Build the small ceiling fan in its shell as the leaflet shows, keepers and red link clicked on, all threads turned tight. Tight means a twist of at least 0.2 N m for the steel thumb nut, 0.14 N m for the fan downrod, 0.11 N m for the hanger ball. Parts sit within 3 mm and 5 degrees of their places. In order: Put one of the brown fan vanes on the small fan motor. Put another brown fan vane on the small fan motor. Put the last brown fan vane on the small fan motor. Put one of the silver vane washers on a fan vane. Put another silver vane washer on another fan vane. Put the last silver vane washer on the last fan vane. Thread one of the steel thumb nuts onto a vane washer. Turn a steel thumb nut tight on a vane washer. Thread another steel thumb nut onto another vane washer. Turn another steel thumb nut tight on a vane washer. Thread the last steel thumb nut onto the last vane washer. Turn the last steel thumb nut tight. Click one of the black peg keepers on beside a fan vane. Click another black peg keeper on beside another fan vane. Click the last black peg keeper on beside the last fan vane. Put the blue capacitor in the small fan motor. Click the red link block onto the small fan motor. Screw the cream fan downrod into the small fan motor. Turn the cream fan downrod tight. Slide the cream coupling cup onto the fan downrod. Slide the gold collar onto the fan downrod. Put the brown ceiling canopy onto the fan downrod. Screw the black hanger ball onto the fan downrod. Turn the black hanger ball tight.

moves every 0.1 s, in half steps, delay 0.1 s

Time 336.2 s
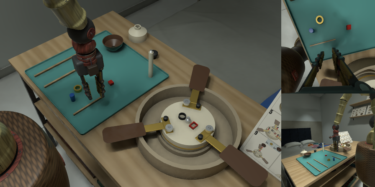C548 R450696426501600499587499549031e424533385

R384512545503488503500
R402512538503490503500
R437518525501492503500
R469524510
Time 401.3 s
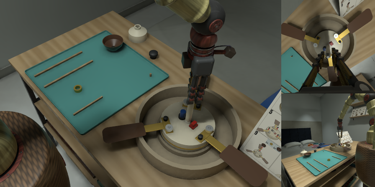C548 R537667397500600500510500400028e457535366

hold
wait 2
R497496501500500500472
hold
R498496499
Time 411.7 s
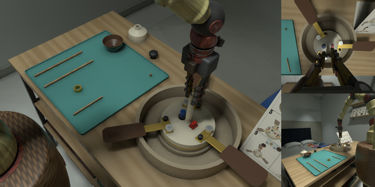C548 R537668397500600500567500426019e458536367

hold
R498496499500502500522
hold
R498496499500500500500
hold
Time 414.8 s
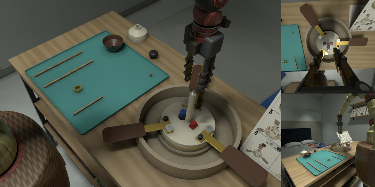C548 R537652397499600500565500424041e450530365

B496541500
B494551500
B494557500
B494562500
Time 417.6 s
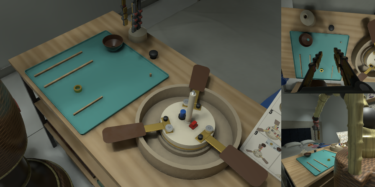C548 R487663490499600498575499434045e408545442

R514538628503486499500
R514540628503486499500
R514540628503486497500
R513546619503486497500
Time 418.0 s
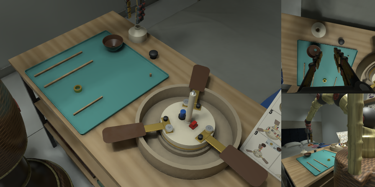C548 R490672518499600499582500443045e414561458

R511554603503486499500
R508566571503490499500
R504572541
R502558516
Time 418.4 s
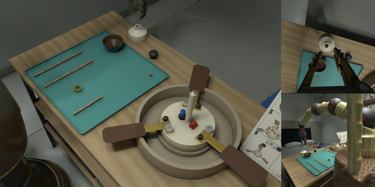C548 R493684540500600498587500451044e418584472

R502538501
R502516496503498499500
hold
hold
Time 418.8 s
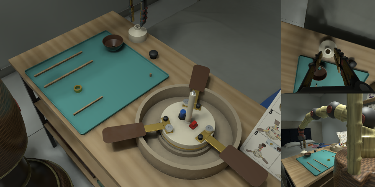C548 R493694542500600499587500451045e419591474

hold
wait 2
R499496493
hold
hold
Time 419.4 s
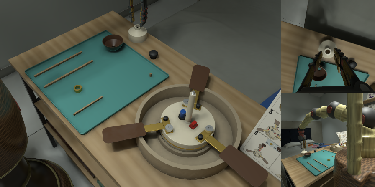C548 R493694542500600500588500452045e419591474

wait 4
R497510497
R495524498
R495530498
R497524497
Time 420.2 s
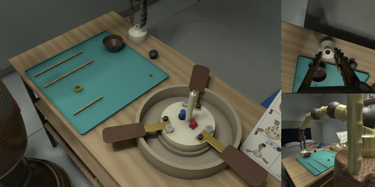C548 R493697542500600500588500452045e419593474

hold
R498500495
hold
hold
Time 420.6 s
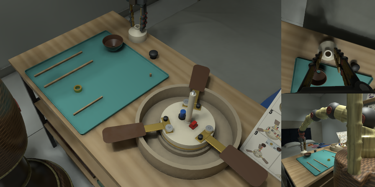C548 R493700542500600500588500452045e419594474

R497496497500502500460
R497496497500502500460
R497496497502500501460
hold
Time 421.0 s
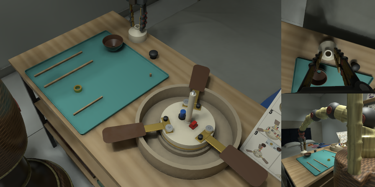C548 R492700542500600500587500451045e419594474

R500496496
hold
R499496497500500500462
R497496497
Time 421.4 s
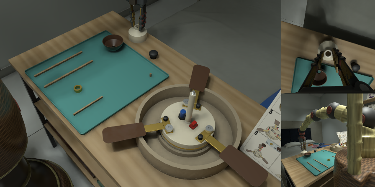C548 R493701542500600500587500451031e419594474

hold
hold
hold
hold
R500472496
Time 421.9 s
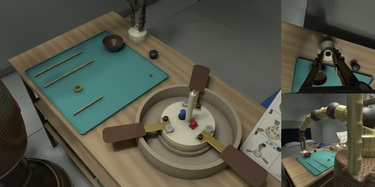C548 R492701542500600500587500451030e419594474

R500444489
R508412466501500498500
R515404437
R528412405
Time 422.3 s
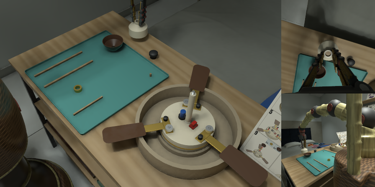C548 R494689538501600500587500451030e419586472

R533434384
R538452375
R539454375
R538454375
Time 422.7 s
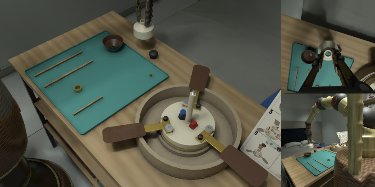C548 R501676515500600501587500451030e419569459

R536452374
R538452375
R538452375
R538454375
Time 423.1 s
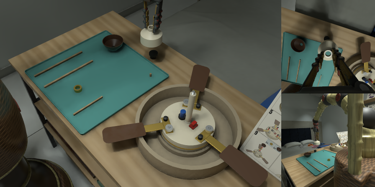C548 R509667490500600501587500451030e421559444

R537454376
R537452376
R537452376
R537452376
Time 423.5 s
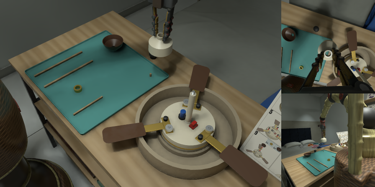C548 R517658464500600501587501451030e422553431

R536452378
R536452378
R534452377
R534454377
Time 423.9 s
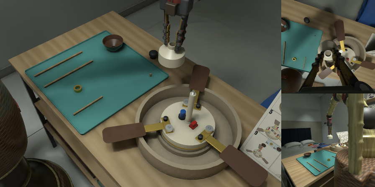C548 R525649438500600501587501451030e424550419

R536452378
R533454379
R534456382
R530478391
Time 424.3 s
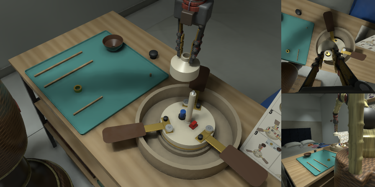C548 R533640413500600501587501451030e428551407

R526506406
R513542445
R503564479
R496576500
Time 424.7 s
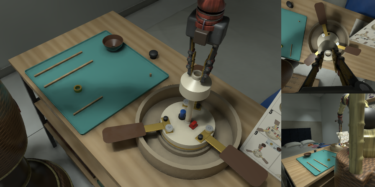C548 R538644396499600501587501451030e433557398

R496572505
R497558503
R496538500
R496516498
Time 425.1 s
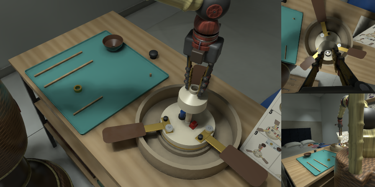C548 R538659397500600500587501451030e435561398

hold
hold
hold
hold
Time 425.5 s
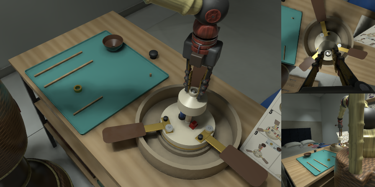C548 R537660396500600501587500451030e435562398

hold
R497496503
R496496505
R494496504
R495494502
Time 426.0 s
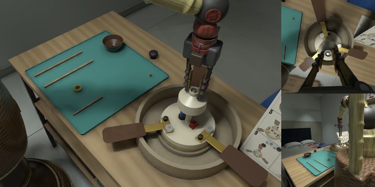C548 R537660397500600501587500451030e435562399

hold
hold
hold
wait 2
R496498500498500499500
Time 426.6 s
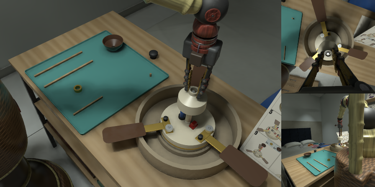C548 R537660397500600501587500451030e435562399

R496500500
R496504500
R496504500
R496504500
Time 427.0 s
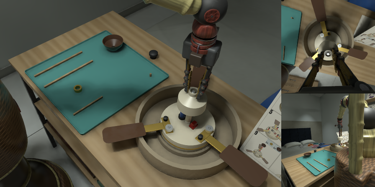C548 R537661397500600500587500451030e435562399

R496502500
hold
hold
hold
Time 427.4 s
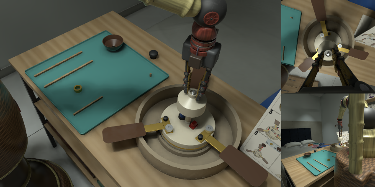C548 R537662397500600500587500451030e435562399

hold
R497518501
R497540501
R496562500
R497566501
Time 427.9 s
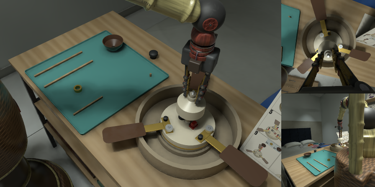C548 R537668397500600500587500451030e436564399

R496566500
R497556501
R496540500
R496522500
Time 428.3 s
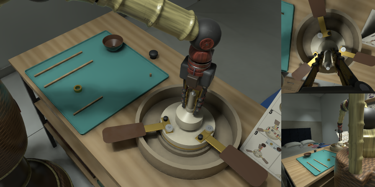C548 R537682397500600500587500451030e439570399

R497504501
R496498500
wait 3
R497498501500500500514
hold
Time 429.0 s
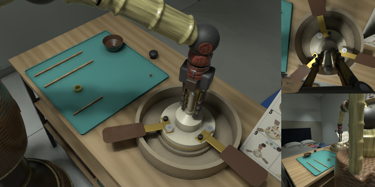C548 R537684397500600500587500451030e440572399

hold
hold
hold
hold
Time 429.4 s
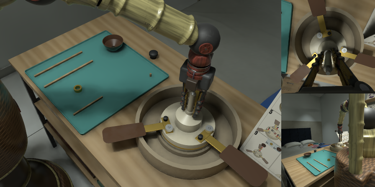C548 R537684397500600500587500451032e440572399

R496494498
hold
hold
hold
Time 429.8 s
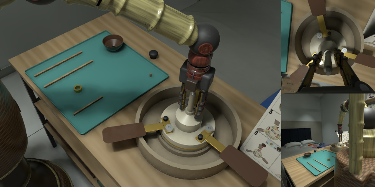C548 R537684397500600500587500451044e440572399

R497472501
R497442501
R497400501
R493376501
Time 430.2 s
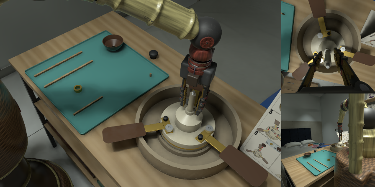C548 R537677397500600500587500451044e439570399

R484364506
R469374515
R434422532
R400474548
